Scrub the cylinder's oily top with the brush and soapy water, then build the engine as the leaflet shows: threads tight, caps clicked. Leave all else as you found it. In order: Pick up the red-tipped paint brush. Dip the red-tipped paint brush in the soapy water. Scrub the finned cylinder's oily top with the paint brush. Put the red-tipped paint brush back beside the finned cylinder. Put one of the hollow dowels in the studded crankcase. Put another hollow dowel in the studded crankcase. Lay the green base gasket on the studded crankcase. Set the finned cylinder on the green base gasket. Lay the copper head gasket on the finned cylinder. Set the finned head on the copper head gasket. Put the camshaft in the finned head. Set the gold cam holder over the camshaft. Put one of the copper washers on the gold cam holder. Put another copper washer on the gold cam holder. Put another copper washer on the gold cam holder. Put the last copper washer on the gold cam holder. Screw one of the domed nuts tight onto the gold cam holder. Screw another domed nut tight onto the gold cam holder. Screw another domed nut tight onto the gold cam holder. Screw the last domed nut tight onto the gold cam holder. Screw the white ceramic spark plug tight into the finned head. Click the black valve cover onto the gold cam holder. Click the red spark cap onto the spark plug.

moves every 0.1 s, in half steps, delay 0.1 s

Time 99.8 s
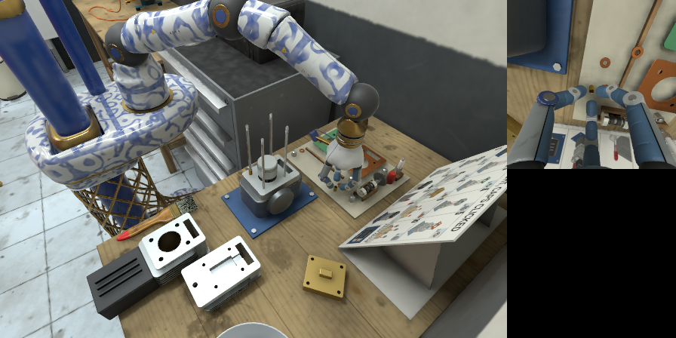C547 R550645370500600500595500530018t500483647i514509646m485509647e486553409

R500512500
hold
hold
Rt500503500i499499501m503498500
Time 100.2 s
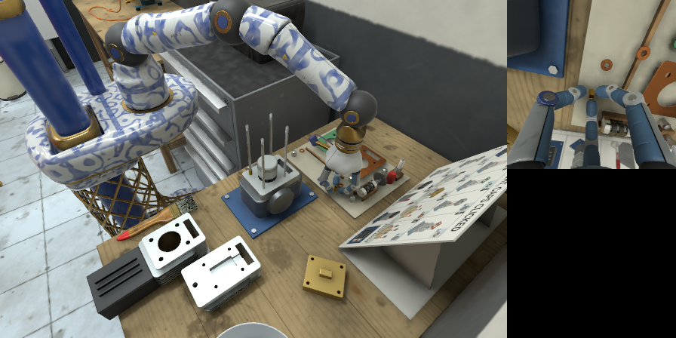C547 R550647370500600500595500530018t500483647i514509646m485509647e486554409

Rt500506500i497498501m504497500
Ri496498500m505497500
Rt500506500i495497500m505497500
Rt500506500i495497500m505497500
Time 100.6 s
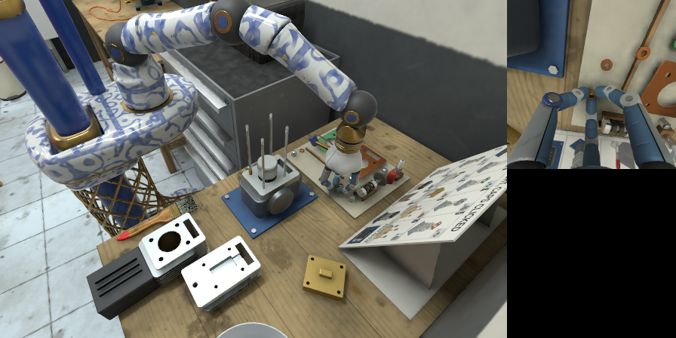C547 R550647370500600500595500530009t500488647i512507647m489506647e486554409

Rt500506500i495497500m505497500
Rt500502499i497498498m503498498
Rt500501498
Rm503499497
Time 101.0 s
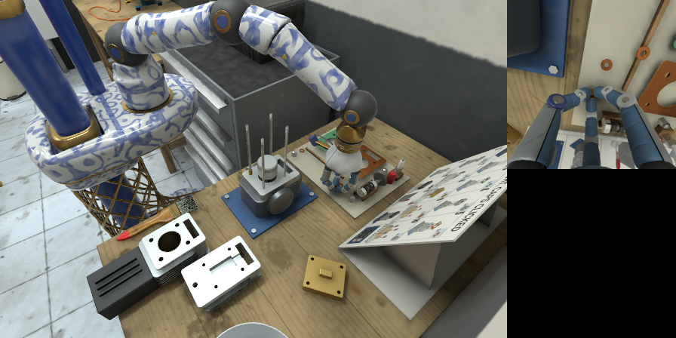C547 R550647370500600500595500530006t500490648i510506648m491505648e486554409

hold
hold
hold
R500488500
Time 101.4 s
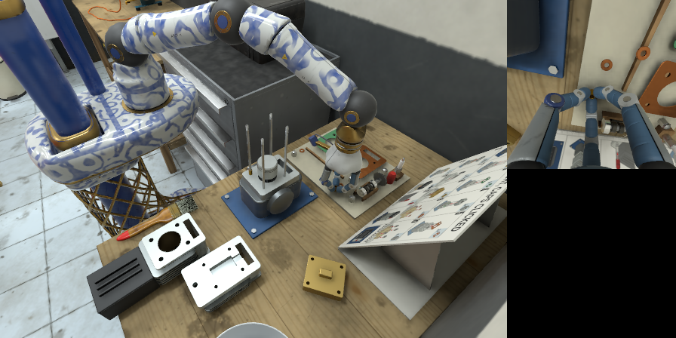C547 R550647370500600500595500530006t500490647i510506647m491505647e486554409

R500476500
R500468500
R497464501500502500500
R493446502500508500500
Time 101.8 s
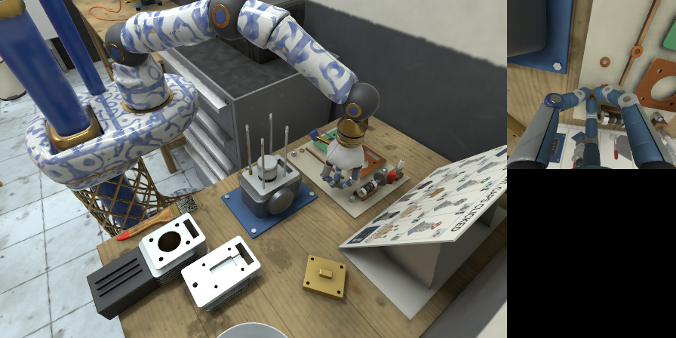C547 R550642370500600500596500530006t500490647i510506647m491505647e486551410

R489424502499518502500
R476406501499534502500
R464398504500548500500
R455400506500560500500
